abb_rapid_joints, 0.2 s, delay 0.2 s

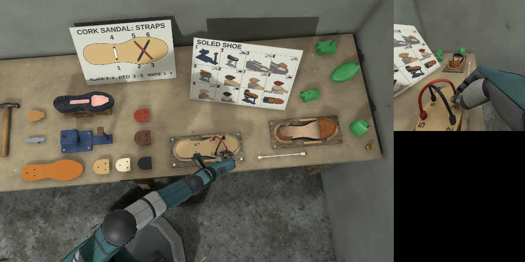R joints 95 30 111 -19 56, 43 -651 63, 46 -55 -70, -72 -69 7, 0, tips 16 39 124, 16 55 125, 7 44 65. Torso joints 481. Base. Camera -115 -347 1482, 21 -19 -96, -67 -75 0
MoveAbsJ [94.7,29.7,110.8,-19.3,56.4], vmax, fine, tool0;
g_MoveTo 0.0;
Set_thumb [16.2,38.5,124.0];
Set_index [16.4,54.8,125.3];
Set_middle [6.6,44.1,65.2];
Set_torso [481.1];
Set_base [0.0,0.0,0.0];

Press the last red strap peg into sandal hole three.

MoveAbsJ [94.8,31.8,113.1,-29.2,50.7], vmax, fine, tool0;
Set_thumb [20.0,72.5,105.9];
Set_index [23.2,21.8,106.1];
Set_middle [6.6,44.1,63.1];
